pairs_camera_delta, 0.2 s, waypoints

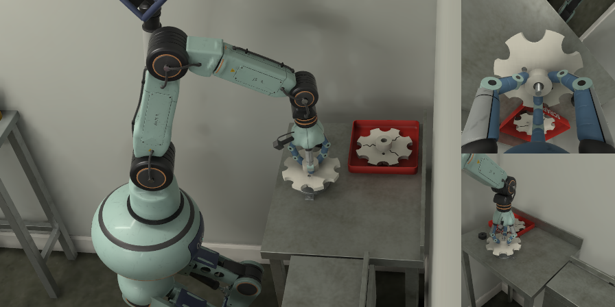R 219 26 1957, 15 74 66, 4 -67 74, 35, tips 0 -25 145, 22 13 146, -22 13 145. Camera 1425, -16 -73 -66

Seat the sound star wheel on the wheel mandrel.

position x=+0 y=+1 z=+1 grip=-4 thumb thumb_x=+0 thumb_y=-2 thumb_z=+0 index index_x=+1 index_y=+1 index_z=+0 middle middle_x=-1 middle_y=+1 middle_z=+0
